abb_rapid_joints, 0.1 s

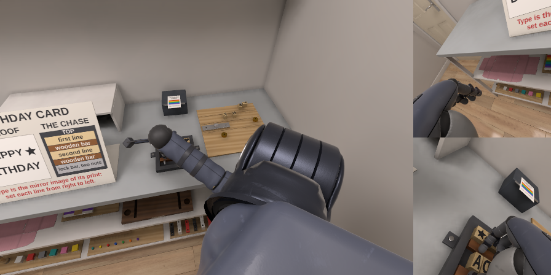R joints 2 17 7 110 -9 -87 45, 471 -401 35, 0 1 -100, 65 -76 -1, 20, tips 16 22 125, 15 70 125, 7 45 63, -10 43 56, -22 42 51. L joints 57 46 -70 95 38 -62 54, 611 228 99, 0 0 -100, -100 0 0, 96, tips 15 12 123, 21 -106 124, 4 -106 125, -13 -107 122, -28 -104 102. Torso joints 795. Base. Head -60 48. Camera 89 -68 654, 33 -58 -75, -87 -50 0
T_ROB_R: MoveAbsJ [1.6,17.1,6.7,109.6,-8.6,-86.8,44.7], vmax, fine, tool0;
T_ROB_R: g_MoveTo 20.1;
T_ROB_R: Set_thumb [15.8,22.2,125.0];
T_ROB_R: Set_index [14.9,69.9,125.2];
T_ROB_R: Set_middle [6.8,44.6,63.1];
T_ROB_R: Set_ring [-10.2,43.0,56.2];
T_ROB_R: Set_little [-21.8,41.8,51.2];
T_ROB_L: MoveAbsJ [57.1,46.2,-70.4,95.1,38.4,-62.4,53.7], vmax, fine, tool0;
T_ROB_L: g_MoveTo 96.0;
T_ROB_L: Set_thumb [15.1,12.0,123.1];
T_ROB_L: Set_index [21.1,-105.6,124.2];
T_ROB_L: Set_middle [4.0,-106.2,125.3];
T_ROB_L: Set_ring [-12.6,-106.9,121.5];
T_ROB_L: Set_little [-28.2,-104.4,102.2];
Set_torso [794.5];
Set_base [0.0,0.0,0.0];
Set_head [-60.3,48.3];

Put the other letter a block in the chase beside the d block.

T_ROB_R: MoveAbsJ [1.9,17.3,7.0,110.6,-8.3,-88.0,44.2], vmax, fine, tool0;
T_ROB_R: g_MoveTo 16.2;
T_ROB_R: Set_thumb [14.8,26.2,124.0];
T_ROB_R: Set_index [14.9,67.9,125.2];
T_ROB_R: Set_middle [5.8,43.5,74.1];
T_ROB_R: Set_ring [-10.2,40.0,66.2];
T_ROB_R: Set_little [-20.8,38.8,59.2];
Set_base [0.0,-0.1,0.0];
Set_head [-60.2,48.3];
